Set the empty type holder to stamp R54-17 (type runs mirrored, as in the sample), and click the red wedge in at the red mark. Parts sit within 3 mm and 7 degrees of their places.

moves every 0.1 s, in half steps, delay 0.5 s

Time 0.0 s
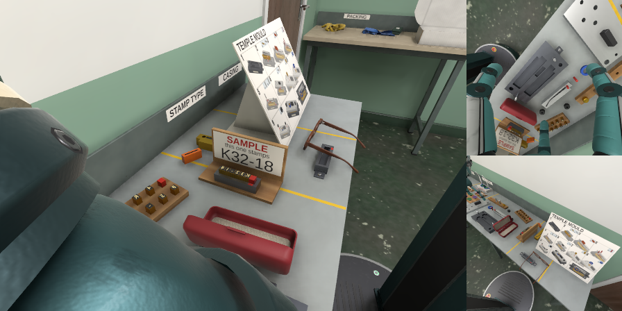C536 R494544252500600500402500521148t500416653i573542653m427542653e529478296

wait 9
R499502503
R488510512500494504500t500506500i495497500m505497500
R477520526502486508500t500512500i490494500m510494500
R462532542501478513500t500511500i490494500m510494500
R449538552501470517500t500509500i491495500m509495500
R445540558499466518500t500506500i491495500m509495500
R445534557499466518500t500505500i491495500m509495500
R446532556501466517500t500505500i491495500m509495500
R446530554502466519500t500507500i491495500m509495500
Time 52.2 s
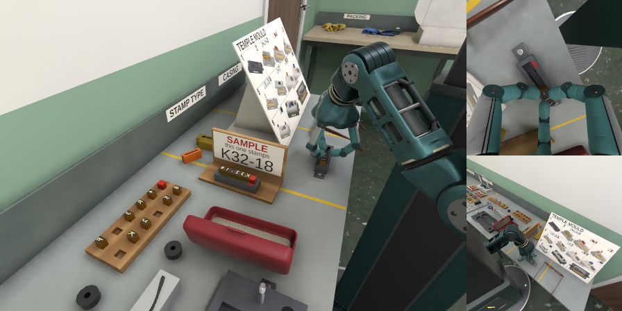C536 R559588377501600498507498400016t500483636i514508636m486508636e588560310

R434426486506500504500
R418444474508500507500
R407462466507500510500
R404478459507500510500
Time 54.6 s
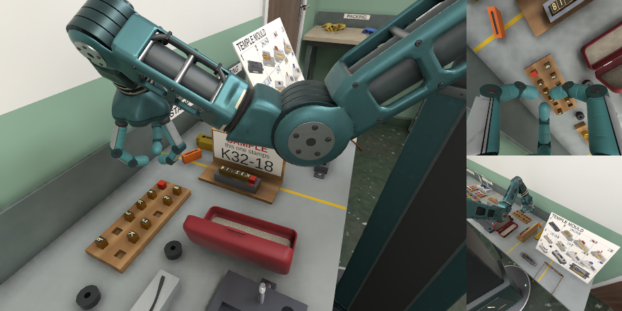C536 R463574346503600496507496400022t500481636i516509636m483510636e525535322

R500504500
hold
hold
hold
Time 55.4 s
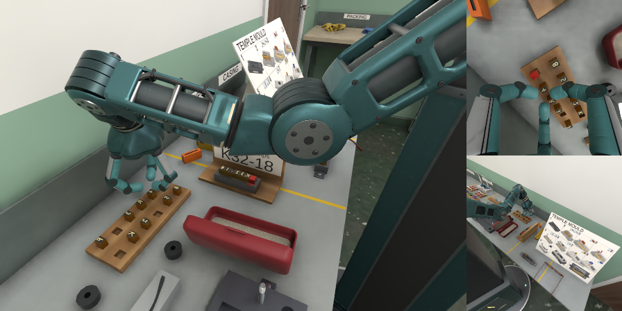C536 R461585345503600496507495400022t500481636i516509636m483510636e525535322

R500512500t500505500i496498500m504498500
R500502500t500505500
Rt500504500i496498500m504498500
Rt500501499i497498498m503498498
Rt500507495i490494493m510494492
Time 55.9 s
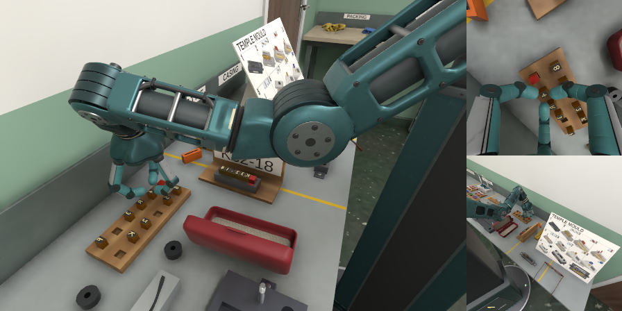C536 R461589345504600498507497400022t500481636i516509636m483510636e526536321

Rt500511492i486492488m516491487
Rt500509494i489494492m512493491
R500494500t500508495i490494493m511494492
R500486500t500507495i491495493
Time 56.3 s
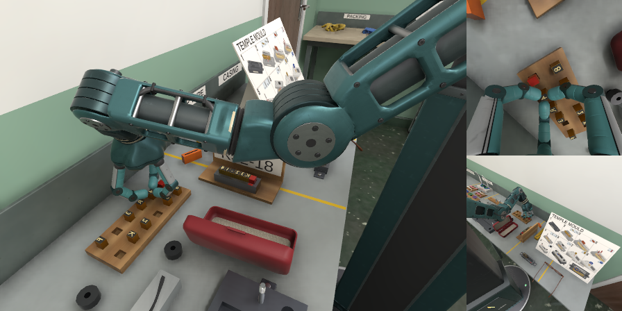C536 R461590345504600498507497400012t500486636i512507636m487508637e526536321

R500468500i492495494m510494493
R503448501m509495493
R513422505502500504500t500506496i493496495m509495494
R527404510502500510500m508495494
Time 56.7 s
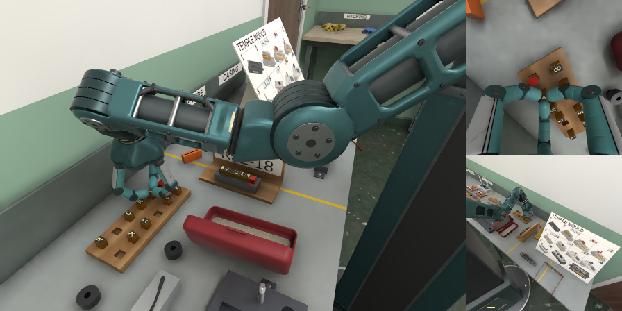C536 R461590345504600498507497400011t500486636i511506635m487507636e526536321

R547404516504500514500
R568416523504500514500t500507495i492495494m509494493
R587438530506500513500i491495493m510494492
R599460533508500512500m511494492
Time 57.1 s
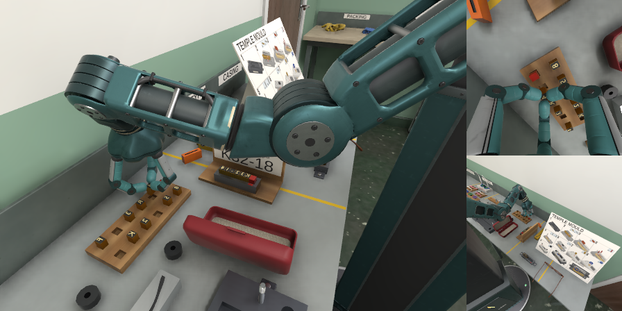C536 R461582345503600498507497400011t500486636i511506635m487507636e526536321

R607482536508500512500
R611494539509500509500
R609500540507500506500
R607500541506502499500
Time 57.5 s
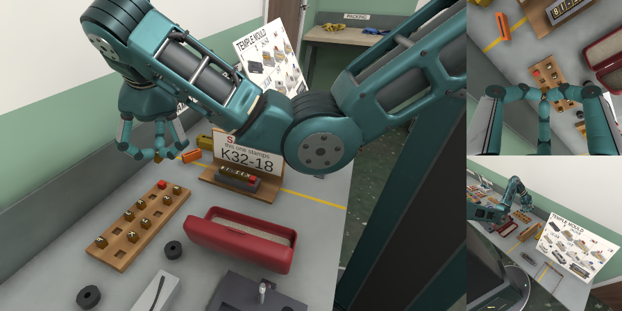C536 R472563349493600501507501400011t500486636i511506635m487507636e533543323

R607502541505502496500
R607502541504500494500
R605502542504500494500
R603500547505500491500t500506496i493495495m509495494
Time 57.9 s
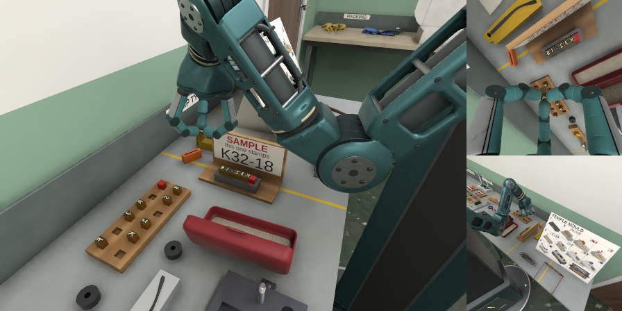C536 R493559356484599506507508401011t500486636i511506635m487507636e550552324

R601500552501502488500t500505496i494496495m507495494
R599502556498502486500t500506496i493495495m509495494
R598508554493500485500t500507495i492495493m510494492
R597520548491500486500i491494493
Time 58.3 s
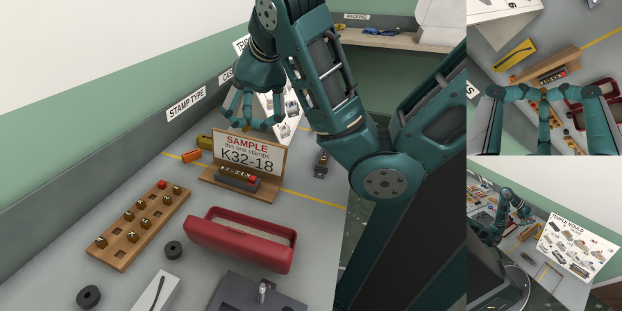C536 R515559365486599509507510401011t500486636i511506635m487507636e563557325

R596538535490500489500i491494493
R591556520490500489500i491494493
R571576507490500492500
R549586497490500493500
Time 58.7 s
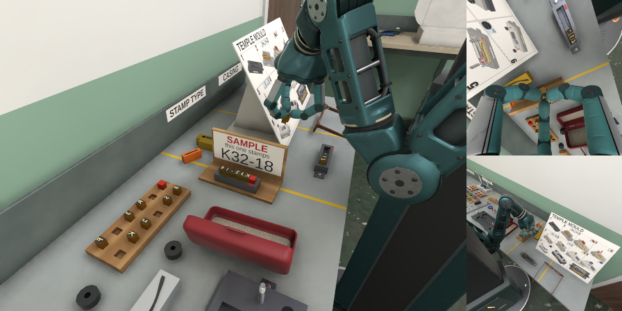C536 R536560375494599509507509401011t500486636i511506635m487507636e571558328

R526578495
R509560496
R502536499
R498518501t500505497i495496496m507496495
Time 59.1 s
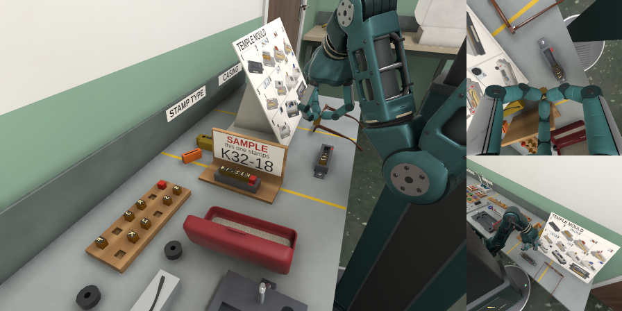C536 R556569381501600501507501400011t500486636i511506635m487507636e580560323

Ri495496496
R500502500i495496496
Ri495496496
hold
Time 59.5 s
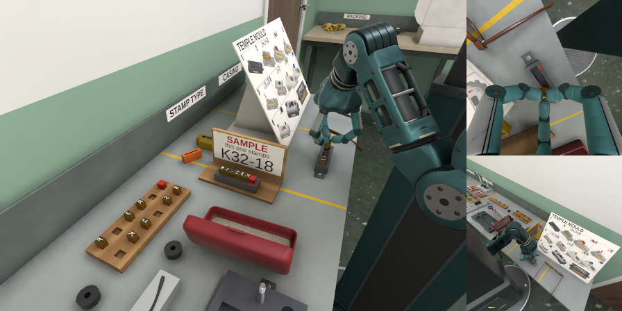C536 R561583380504600497508497400011t500486636i511506635m487507636e585561314

hold
R502502499501500502500
R502504499500498504500
R501506497
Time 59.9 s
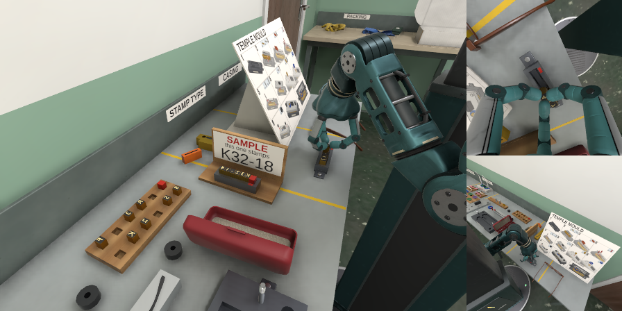C536 R561585381504600498507498400011t500486636i511506635m487507636e586561314

R501506497
R501510497
R499512498
R499510498
Rt500503497i496497497m505497496
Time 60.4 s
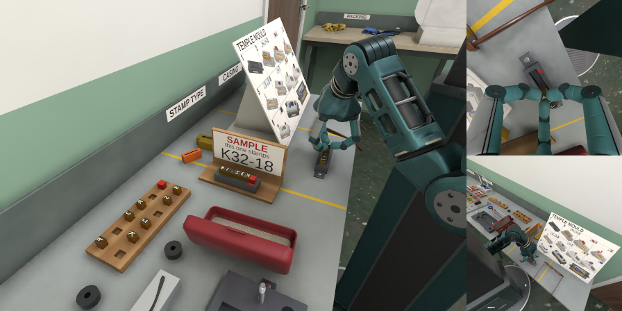C536 R561585381502600498508498400011t500486636i511506635m487507636e586561313

R500502500t500501499i499499499m502499499
Rt500499500i501500500m499500500
Rt500499500i501501500m499501500
Rt500498500i502501500m498501500
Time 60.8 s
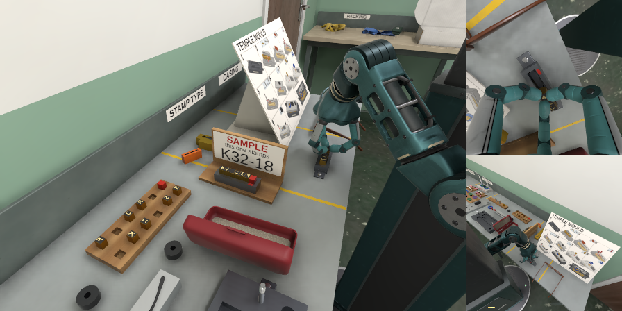C536 R561588380502600498508498400011t500486636i511506635m487507636e587561312

hold
Ri502501501
R500498500
R500496500
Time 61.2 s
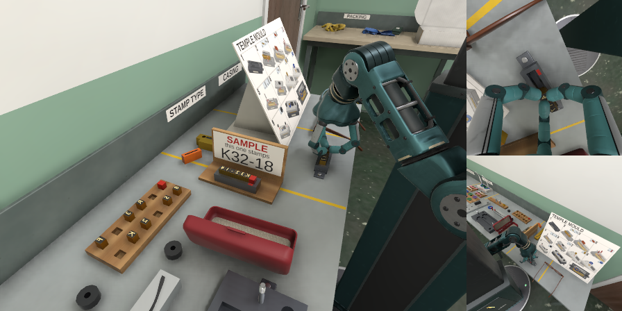C536 R561588380502600498508498400012t500485636i511507635m487508636e587561311

hold
hold
Ri501501500
hold
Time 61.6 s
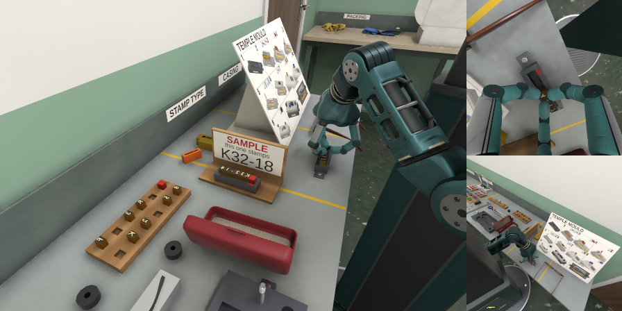C536 R561588380502600498508498400016t500484636i513508636m486508636e587561311

R500498500t500497500i503502500m498501500
R500484500
R497464499m498501500
R486436498
R472416493
R449414486503500503500
R427426476506500504500
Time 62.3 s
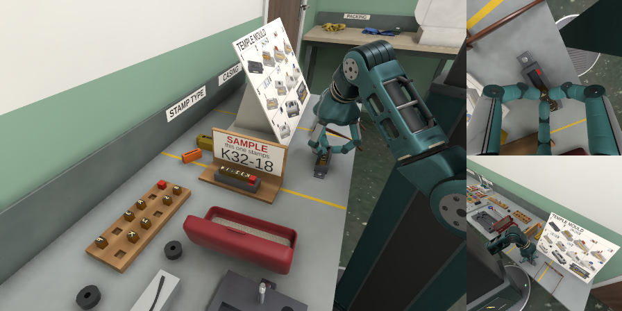C536 R561587380502600498508498400019t500482636i516509636m485509636e587561312

R410448467508500507500
R402466460510500511500
R399484452508500512500
R399494448505500511500
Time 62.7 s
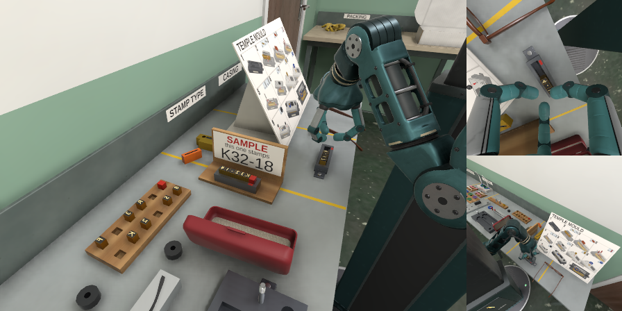C536 R557573379501600499508499400022t500481636i517510636m483510636e581560322

R400500447502500510500
R400500447501500511500
R399500450498500510500
R398500450497500508500
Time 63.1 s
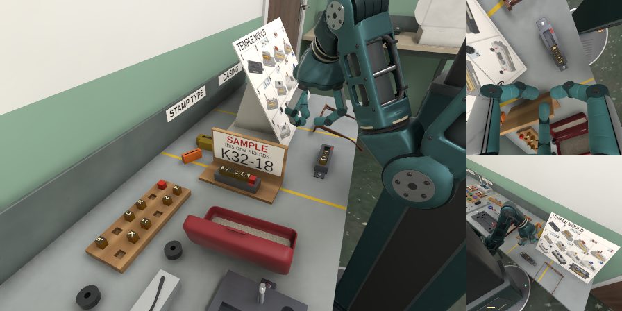C536 R538563372496600506508506401022t500481636i517510636m483510636e572559325

R397500453496500506500
R397500453
R396502456496500500500
R396508456493500494500
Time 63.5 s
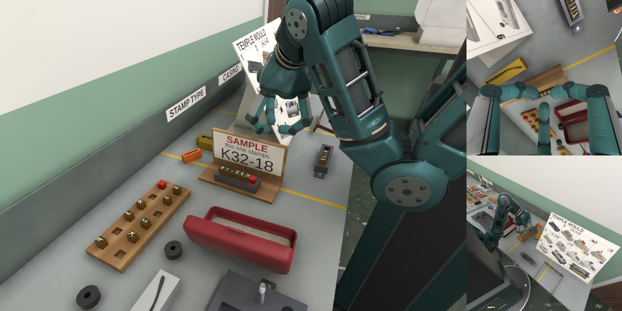C536 R520563363490599508508509401022t500481636i517510636m483510636e566558323

R398524457493500490500
R405540458494500487500
R423562467494500487500
R444578475495500489500
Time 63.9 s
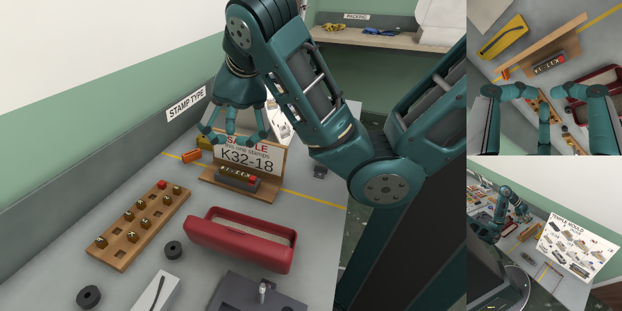C536 R496563352486599506507507400022t500481636i517510636m483510636e550552321

R470576487497500493500
R489560494498500496500
R498536501
R501518502
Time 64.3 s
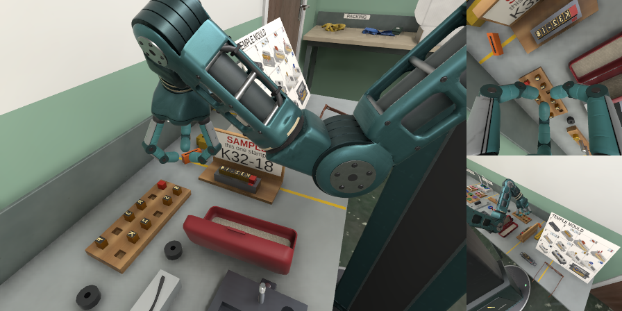C536 R476569343495600502507502400022t500481636i517510636m483510636e536545319

R501506502
hold
R502502499
hold
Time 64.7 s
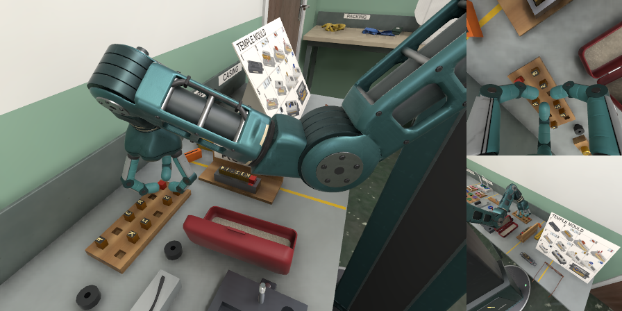C536 R470582341500600500507500400022t500481636i517510636m483510636e534543318

hold
hold
R498512501
R496524502
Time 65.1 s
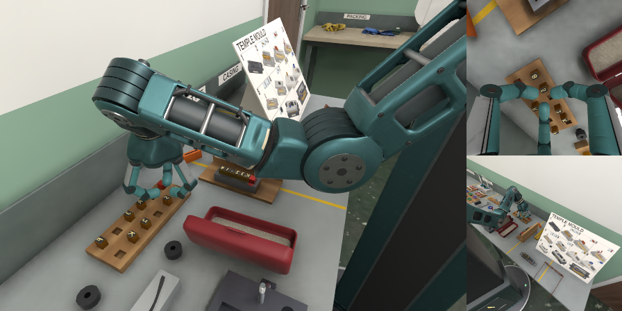C536 R470584341500600500507500400022t500481636i517510636m483510636e535544318

R498530501
R500524500t500503500i498499500m502499500
Rt500505500i496498500m504498500
Rm504498500
Rt500504500i496498500m504498500
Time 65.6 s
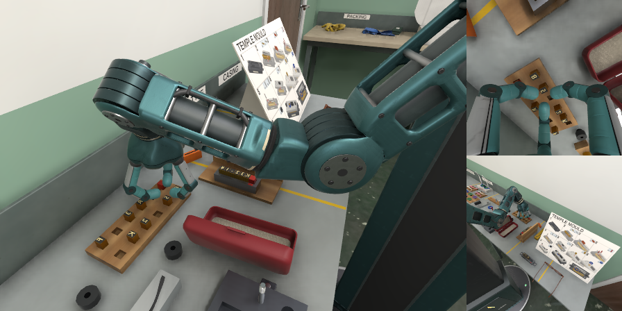C536 R470586341500600500507500400022t500481636i517510636m483510636e535544318

Rt500502498i495497497m505497497
Rt500509493i487492489m514492488
Rt500515488i481489482m520488480
R500498500t500513490i484491486m518489483
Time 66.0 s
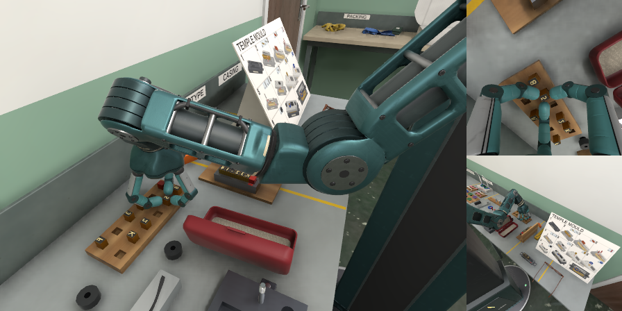C536 R470590341500600500507500400016t500484636i515508636m486508637e536545318

R500494500t500512491i485492488m517490485
R500486500t500511492i487492490m516491487
R500468500502500504500i488493490m515491487
R503448501502500508500t500510493i489493492m514492488
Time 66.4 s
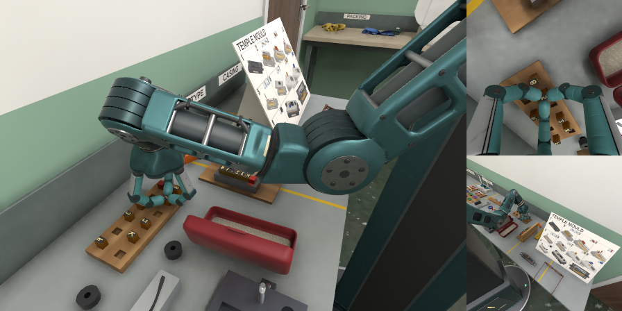C536 R470590341500600500507500400011t500486636i511507635m487507636e536545318

R513426505502500510500t500509493i489494492m513492489
R523408511503500512500i490494493
R542406518504500514500m512492489
R561416527504500514500t500508494i491494494m512492490
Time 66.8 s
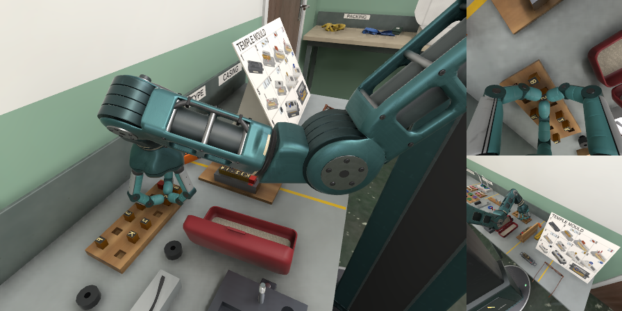C536 R470588341499600500507500400011t500486636i511507635m487507636e536545318

R580436535506500513500
R592456541508500512500
R599478547508500507500
R601492548508500503500
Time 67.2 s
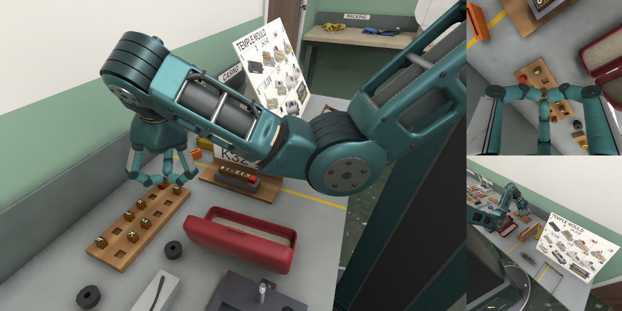C536 R472572342491600502507502400011t500486636i511507635m487507636e538546319

R601498548505500497500i492495494m511493490
R600500549504502494500m511493490
R599500551503502492500m511493490
R598502554502500490500m511493490
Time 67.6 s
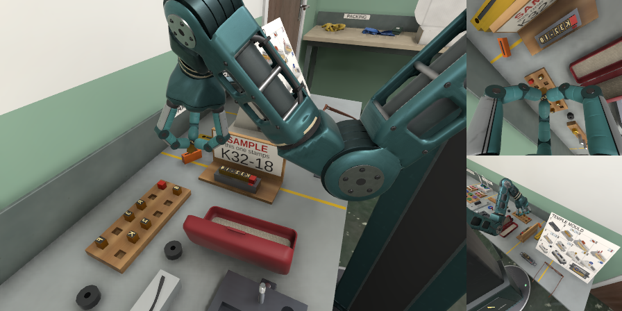C536 R489560350481598506507508401011t500486636i511507635m487507636e549552321

R595500557501500488500
R593500563499500487500
R589500564497500488500
R591504564497500488500
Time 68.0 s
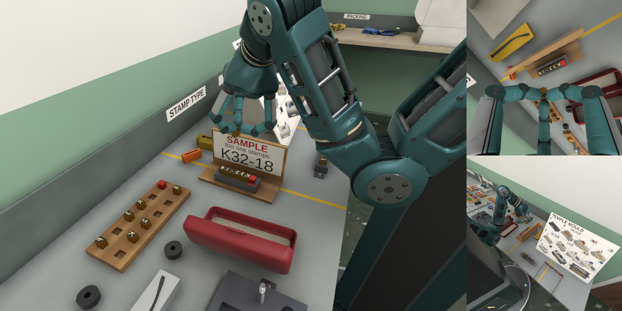C536 R510559360482598510506511401011t500486636i511507635m487507636e561557323

R596510555495500489500
R597520543492500488500
R594538531489500490500
R587558521490500492500
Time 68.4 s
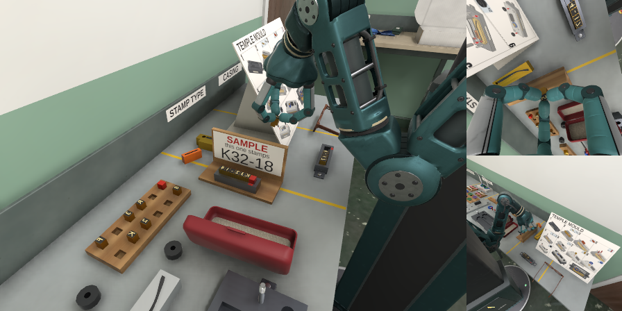C536 R530559372490599509507510401011t500486636i511507635m487507636e568558328

R567578511i492495495m511492490
R546588503499500498500m511492490
R523580498i493495495m511492490
R508560498i493495495m511492490
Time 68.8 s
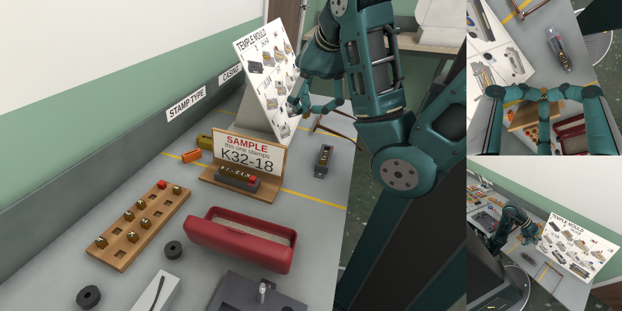C536 R549562382497600504508504400011t500486636i511507635m487507636e576559329

R500534500i493495495m511492490
R498516501i493495495m511492490
R498506501i493495495m511492490
Ri493495495m511492490
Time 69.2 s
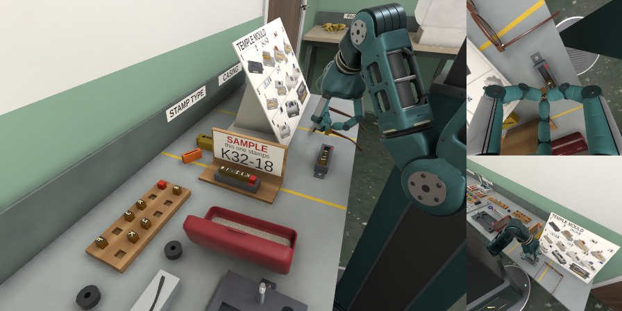C536 R562578384500600499508499400011t500486636i511507635m487507636e584561317

Ri493495495m511492490
Ri493495495m511492490
R500500500i493495495m511492490
Ri493495495m511492490
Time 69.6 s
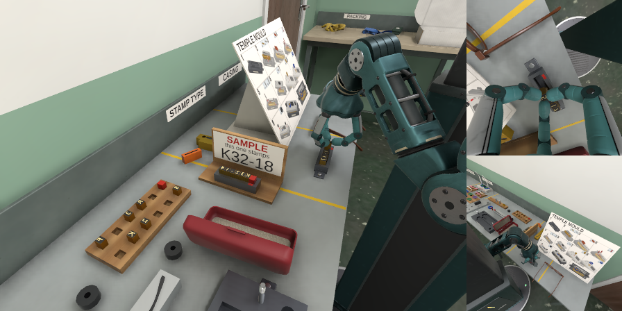C536 R562585384500600500508500400011t500486636i511507635m487507636e586561314

Rm511492490
Rm511492490
Rm511492490
R499502498499500498500i493495496m511492490
R498506496498502496500i493495496m511492490
R497508495i493495496m511492490
R498508496i493495494m510492490
R499508498i492495494m509492492
R499508498t500507495i492494493m509493492
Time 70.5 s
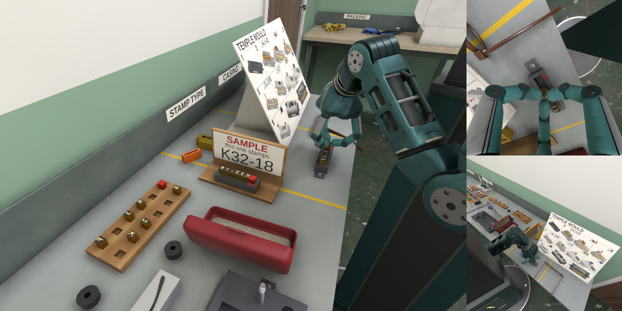C536 R562585384500600500508500400011t500486636i511507635m487507636e586561314

R499506498i491494493m508493493
R500504500t500505496i493495494m506494495
R500502500t500502498i498498498m502498498
Rt500499500i501500500m499500500
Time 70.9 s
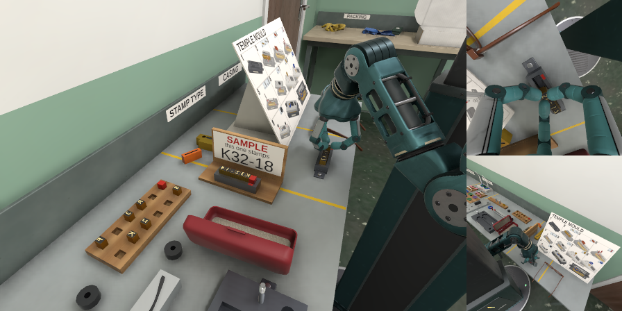C536 R562587383501600499507499400011t500486635i512507637m488507635e586561313

Rt500498500i501501500m499501500
Ri502501500m498501500
Ri502501500m499501501
Rt500499501m499501501
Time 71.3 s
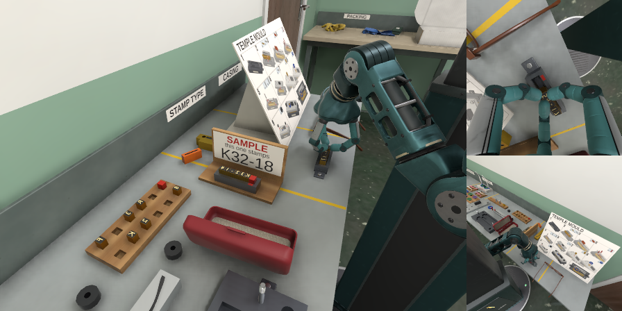C536 R562588383501600499507499400011t500486635i512507637m488507635e586561312

Rt500499501m499501501
R500498500
hold
hold
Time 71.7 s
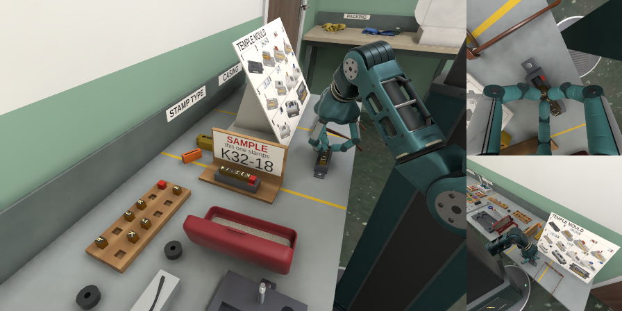C536 R562588383501600499507499400014t500485635i514508637m487508635e586561312

Rm499500501
hold
R500498500t500497500i502501499m497502500
R500484500i502501500
R499466498i502501500m498501500
R491440495
R479422492
R459416484
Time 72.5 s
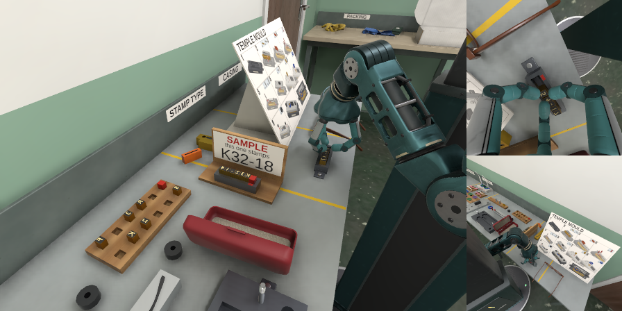C536 R562588383501600499507499400017t500484636i515508637m486508636e586561312

R439424473500500500500
R420442465504500505500
R411462460508500507500
R405480456509500509500
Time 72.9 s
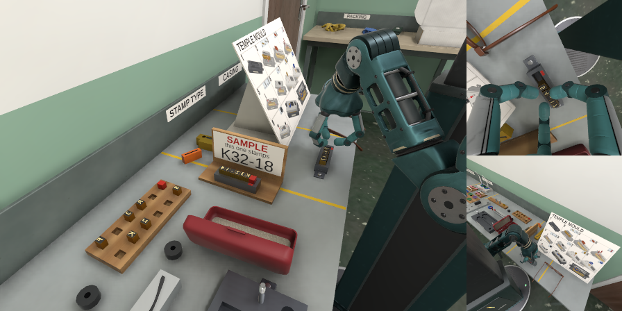C536 R561579382501600499507499400022t500481636i516510637m483510636e583560319

R402492455508500512500
R402498455505500511500
R403500457502500508500
R401500458499500507500
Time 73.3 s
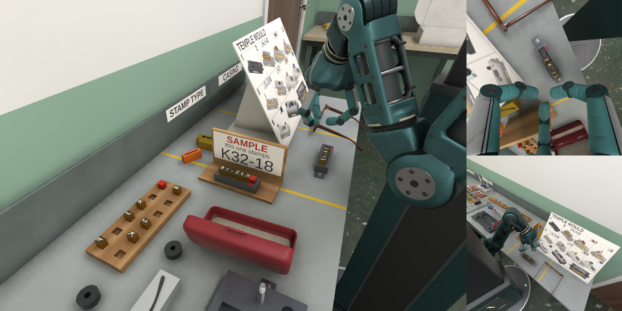C536 R547565377499600502507502400022t500481636i517510637m483510636e575559326

R401500458499500507500
R401500458499500507500
R403500457496498506500
R403500457
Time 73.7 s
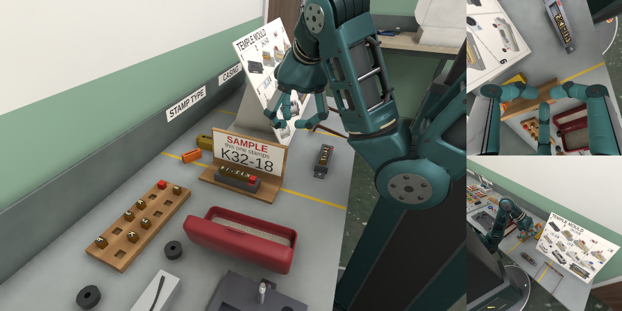C536 R527563368493599508507508401022t500481636i517510637m483510636e567558324

R401500458496500500500
R399500459494500496500
R398500457492500493500
R401504458493500490500
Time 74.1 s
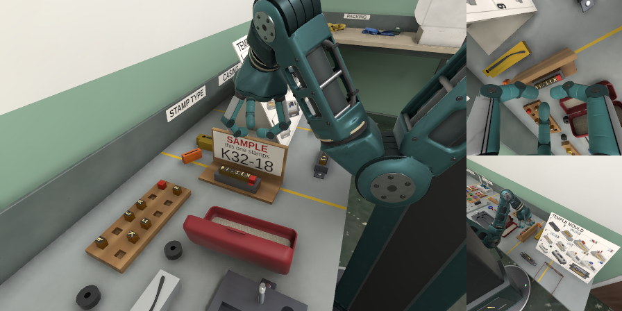C536 R506563359489599507506508401022t500481636i517510637m483510636e556555323

R403512457495500489500
R406526460498500490500
R412544463498500492500
R431564470
